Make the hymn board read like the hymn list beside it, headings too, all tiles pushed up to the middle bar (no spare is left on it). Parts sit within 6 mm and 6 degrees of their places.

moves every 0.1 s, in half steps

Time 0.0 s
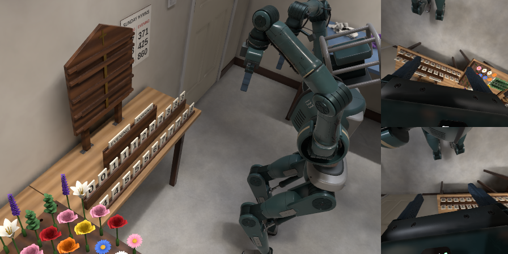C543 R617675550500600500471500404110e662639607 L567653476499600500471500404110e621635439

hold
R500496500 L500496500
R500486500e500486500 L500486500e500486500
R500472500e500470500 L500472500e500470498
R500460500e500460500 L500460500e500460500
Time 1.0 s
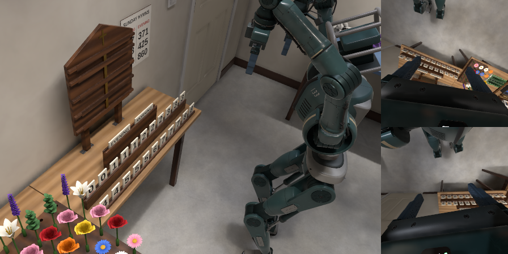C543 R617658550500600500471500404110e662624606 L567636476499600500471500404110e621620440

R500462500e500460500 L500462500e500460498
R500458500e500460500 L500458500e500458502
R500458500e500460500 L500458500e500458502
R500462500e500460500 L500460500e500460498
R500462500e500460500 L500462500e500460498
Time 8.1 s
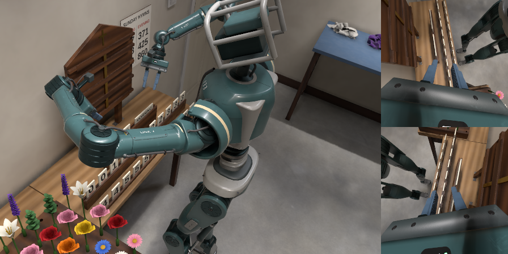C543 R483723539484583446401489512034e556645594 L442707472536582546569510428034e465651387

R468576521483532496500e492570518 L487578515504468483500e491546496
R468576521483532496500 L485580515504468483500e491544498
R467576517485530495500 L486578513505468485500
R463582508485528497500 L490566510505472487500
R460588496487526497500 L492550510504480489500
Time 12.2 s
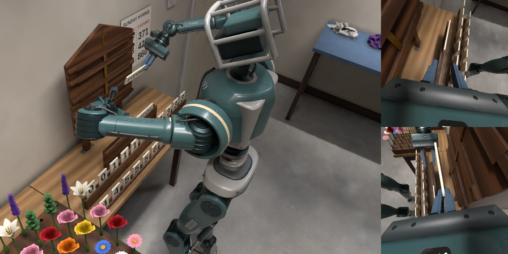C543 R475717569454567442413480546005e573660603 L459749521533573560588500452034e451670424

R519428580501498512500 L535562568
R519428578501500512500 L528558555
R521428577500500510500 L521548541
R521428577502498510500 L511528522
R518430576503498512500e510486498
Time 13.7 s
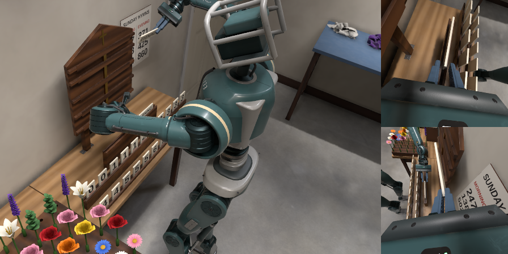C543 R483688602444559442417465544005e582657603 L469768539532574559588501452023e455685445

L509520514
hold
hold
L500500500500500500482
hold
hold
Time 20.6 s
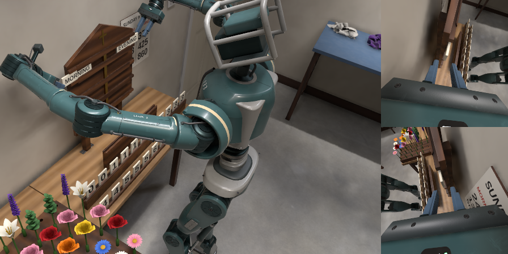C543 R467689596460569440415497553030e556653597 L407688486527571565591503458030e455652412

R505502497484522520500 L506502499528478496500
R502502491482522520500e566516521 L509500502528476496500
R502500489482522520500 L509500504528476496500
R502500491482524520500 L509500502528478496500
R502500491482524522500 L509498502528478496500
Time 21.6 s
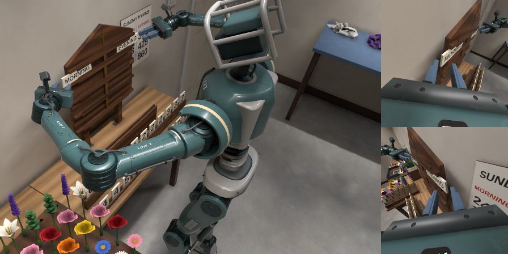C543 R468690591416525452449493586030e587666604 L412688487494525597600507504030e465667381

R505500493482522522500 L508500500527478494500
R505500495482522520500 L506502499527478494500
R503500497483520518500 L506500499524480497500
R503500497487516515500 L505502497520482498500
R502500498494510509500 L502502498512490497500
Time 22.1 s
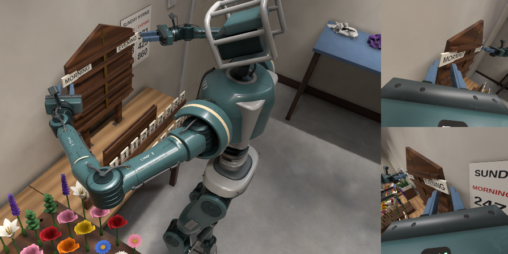C543 R469690590406505466466499594030e595675603 L413689487477505597597501523030e470676375

R502500500
R500500500
L502500502500500500500
hold
L500500500
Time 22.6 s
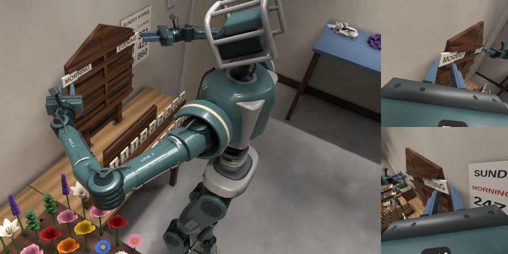C543 R469690590406504466466499594030e595675603 L413688487477504597597501523030e471677374

R497500497 L501500504
R486502481500500498500 L507502525e488498513
R471502459 L517502550498500502500
R464502444500502498500 L526502564
R462502437 L533502567
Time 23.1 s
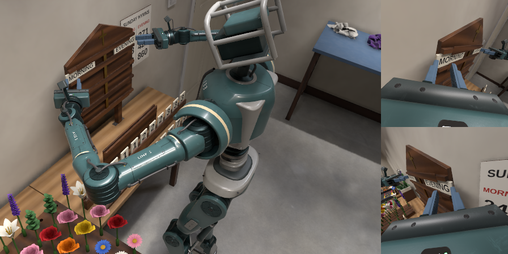C543 R463690580406505467467499594030e591677603 L418689498476504597597502523030e467678379

R467502442 L531502561
R473502452 L525502550
R483502469 L517502533
R488500480 L510502520
hold
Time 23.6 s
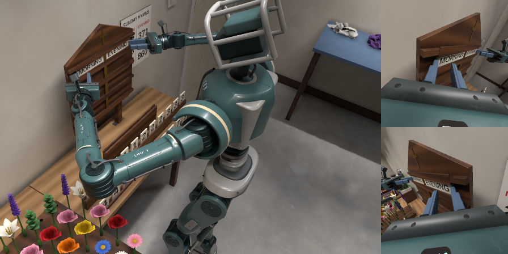C543 R458690571406505468467499595030e584681603 L423689508476504597597502524030e463681385

hold
hold
R519500504500498500532 L506498482500502500532
R541498512 L512496459
R560496512 L513488438500500500500
R569496506 L511478428
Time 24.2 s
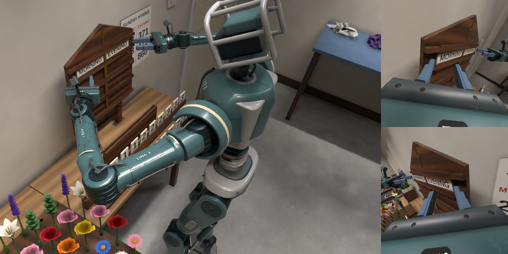C543 R466690573406505467467499594050e591679603 L425688500476504597597502524052e468679378

R574500492 L504462423
R573502480 L502448422
R565500478 L499440418
R551500481 L499438418
R528500488 L497438421
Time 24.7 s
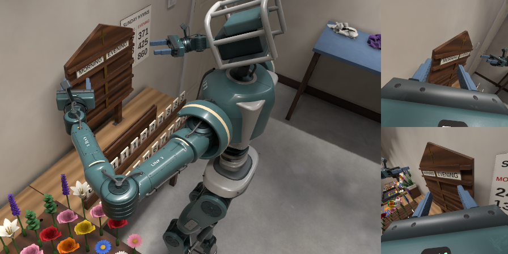C543 R484690569406505467467500594062e609677599 L425674478476504597597502524062e482670364

L497440421
L495440421
L498440423
L500446434502500502500
L499460449
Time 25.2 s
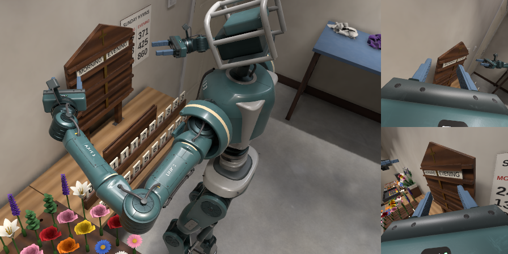C543 R485690568406505467467499594062e610677599 L425658457476504597597502524062e494671356

L498478472
L498492490
hold
hold
L500500502
B498503500
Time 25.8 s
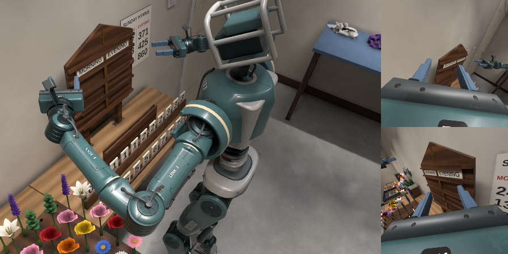C543 R485690568406505467467500594062e610677599 L425655453476504597597502524062e495671355

B495507500
B491513500
B487518500
B484522500
B482526500
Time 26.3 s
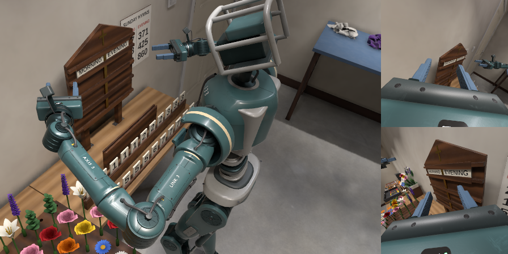C543 R486690561406505467467500594062e611677590 L426656446476504597597502524062e497671346

B480530501
B478533501
B476534500
R502500500 B475535500
B475536500
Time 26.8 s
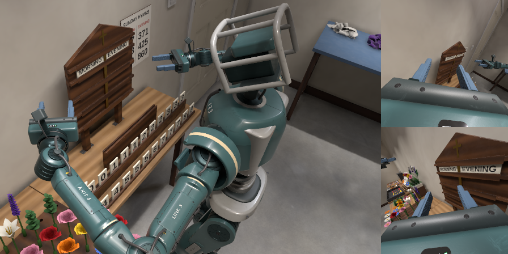C543 R488690537406505467467500594062e614677568 L428656422476504597597502524062e499671325

B475536500
B476535500
B477533501
B479530501
B481527500
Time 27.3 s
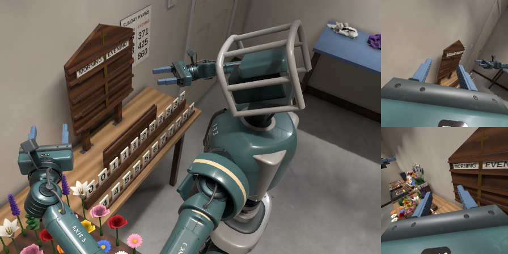C543 R491690515406505466466499594062e616677546 L431656399476504597597502524062e502671302

B484524500
B487519500
B491514500
B494509500
hold
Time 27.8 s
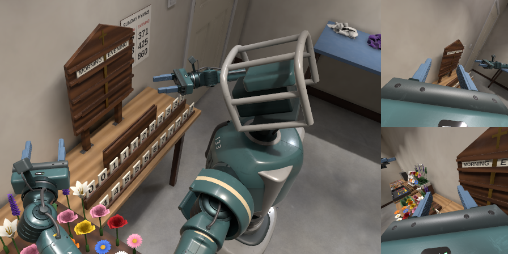C543 R492690503406505467466499594062e617677534 L432656388476504597597502524062e503671290

hold
hold
hold
hold
hold
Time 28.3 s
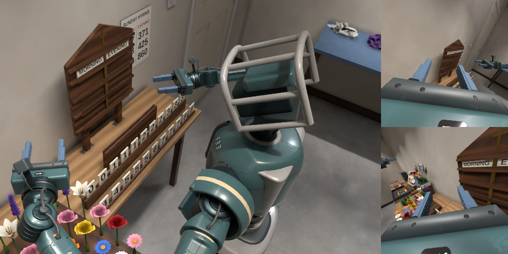C543 R492690503406505466466500594062e617677534 L432656388476504597597502524062e503671290

R500508500e500506500 L500506500e500506500
R500520500e500520500 L500520500e500520500
R500534500e500534500 L500534500e500534500
R500546500e500544500 L500546500e500542500
R500554500e500550500 L500554500e502544500
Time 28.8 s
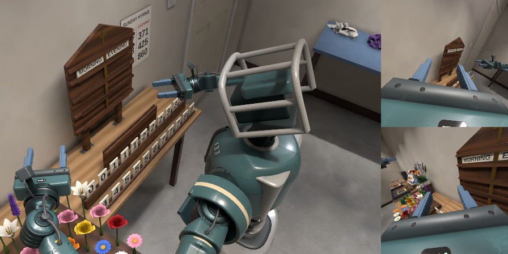C543 R492697503406505466466500594062e617683534 L432663388476504597597502524062e503677290

R500552500e500548500 L500552500e502544500
R500544500e500544500 L500544500e500544500
R500542500e500542500 L500540500e500544500
R500542500e500542500 L500542500e500544500
R500540500e500542500 L500542500e500542500
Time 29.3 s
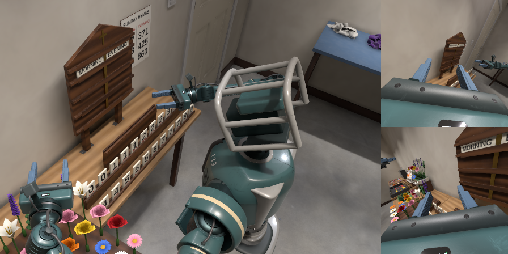C543 R492710503406505466466500594062e617696534 L432676388476504597597502524062e503690290

R500542500e500542500 L500542500e500542500
R500540500e500542500 L500540500e498542500
R500532500e502538500 L500532500e498542500
R500518500e502524500 L500518500e496530501
hold
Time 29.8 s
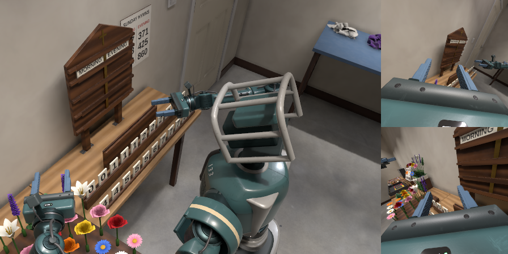C543 R492719503406505466466500594062e617706534 L432685388476504597597502524062e503700290

hold
hold
hold
hold
R504512509500506500500
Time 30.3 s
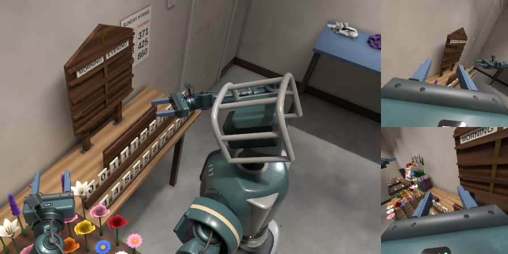C543 R492719503406505467467499594062e617706534 L432685388476504597597502524062e503700290

R508524517500510502500
R510530518500512502500
R508528517500512500500
R507526515500510500500
R507524515500510502500e514536489
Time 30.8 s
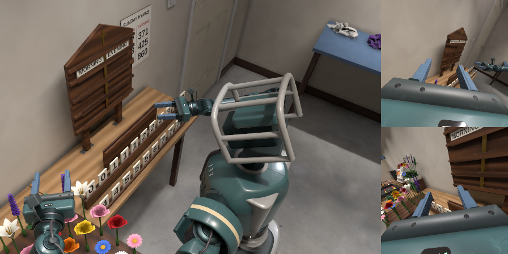C543 R494726508403504476476499597062e621710532 L432685388476504597597502524062e503700290

R507524515500510502500e517550484
R508524517500510500500e518552480
R508522519500510500500e518548478
R508524517500510500500
R507524515500510500500
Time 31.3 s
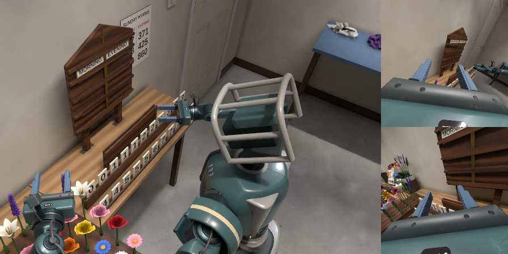C543 R497733512401504486486499599062e625723527 L432685388476504597597502524062e503700290

R510530518500512500500
R520554537500522502500
R530580553498532502500
R535592558498538502500
R535592560500538502500
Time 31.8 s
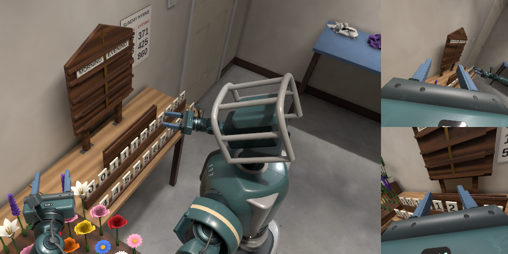C543 R503751524401502512512499599062e632745509 L432685388476504597597502524062e503700290

R535592560500538502500
R537592560498538502500
R537592558498536500500
R539592557500532500500e473554412
R538592555500526502500
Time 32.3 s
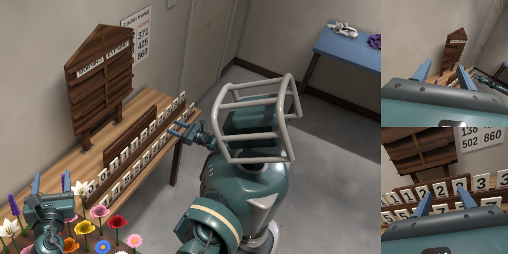C543 R513774539409500542542500591062e629763484 L432685388476504597597502524062e503700290

R540598555500518500500
R533580542500508500500
R526554533
R514530517
hold
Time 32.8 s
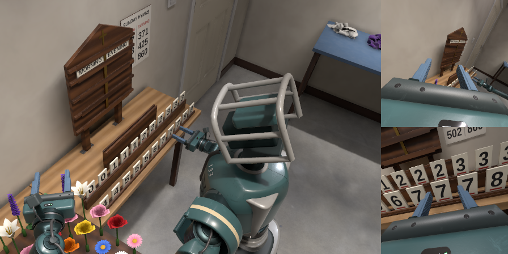C543 R520791548412500547547500588062e625767479 L432685388476504597597502524062e503701290

hold
hold
hold
R487502497500500498500
R476504493e480512492
R473504500e474514495
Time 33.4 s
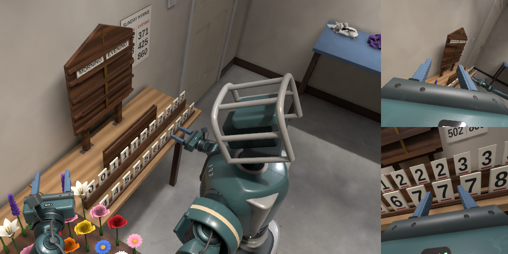C543 R518791548412501547547500588062e623768478 L432685388476504597597502524062e503701290

R475504509e475510505
R478502513
R484500510
R491502504
hold
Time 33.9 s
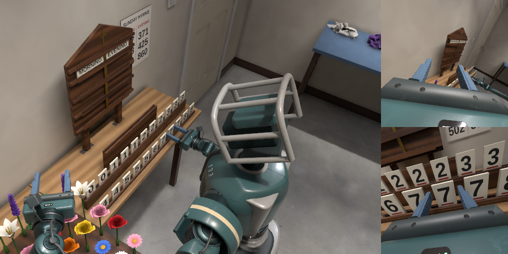C543 R512791550412501547547500588062e618770480 L432685388476504597597502524062e503701290

R500500500
R502500500500500498481
hold
hold
hold
